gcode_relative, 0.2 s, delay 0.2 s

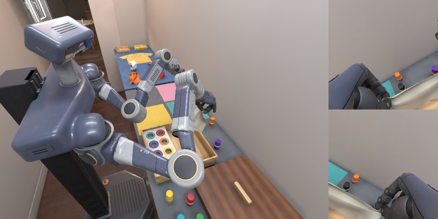R 550 -114 290, 5 17 -98, 100 -5 4, 0, tips 9 47 119, 22 42 123, 4 64 124, -12 51 121, -28 89 109. L 556 45 290, 4 -17 -98, -100 4 -4, 0, tips 15 -33 124, 18 -47 124, 4 -45 124, -12 -45 120, -27 -49 109. Base. Camera 176 -592 750, 28 73 -63, 93 -36 -1

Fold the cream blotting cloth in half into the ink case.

T1 G91 G1 X-23.0 Y-19.9 Z-14.4 A0.2 B0.1 C0.2 S0.0
T1 M100 (thumb) -0.5 -0.9 0.7
T1 M100 (index) -0.1 -1.1 -0.4
T2 G91 G1 X-22.8 Y-19.4 Z-14.4
T2 M100 (thumb) 0.8 -6.5 -3.9
T2 M100 (index) -0.7 4.1 -2.5
T2 M100 (middle) 0.4 2.6 -1.5
